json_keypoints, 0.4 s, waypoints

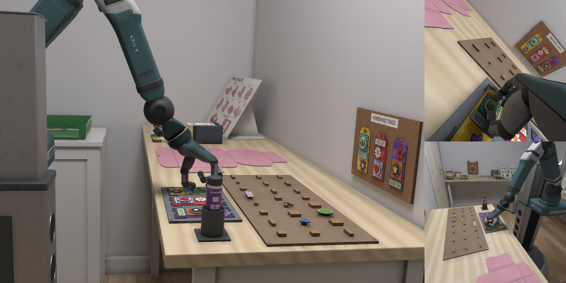R 75 -477 6, -4 0 -100, 6 -100 0, 14, tips 17 26 107, 17 67 107, 6 43 74. Base. Camera -1113 -300 343, 97 -17 -17, -16 -99 4
{"arm": {"points": [80.1, -476.5, 125.8, 74.3, -460.0, 5.9, 76.3, -493.7, 5.9], "thumb": [17.3, 26.4, 106.9], "index": [17.3, 67.0, 107.4], "middle": [6.4, 43.4, 74.1]}, "base": [0.0, 0.0, 0.000]}

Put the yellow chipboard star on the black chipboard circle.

{"arm": {"points": [57.3, -492.9, 155.8, 51.0, -471.2, 35.9, 53.6, -515.6, 36.0], "thumb": [16.3, 19.4, 106.9], "index": [16.3, 74.0, 107.4], "middle": [6.4, 43.4, 74.3]}}
